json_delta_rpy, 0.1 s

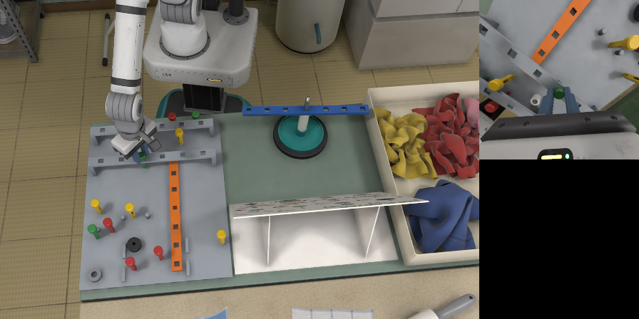R 531 -26 83, -1 0 -100, 86 -51 -1, 21. Camera 1157 313 1208, -50 -6 -87, -13 99 1

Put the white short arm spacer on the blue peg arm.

{"arm": {"position": {"x": 0.3, "y": 0.0, "z": 0.5}, "grip": 0.30}}
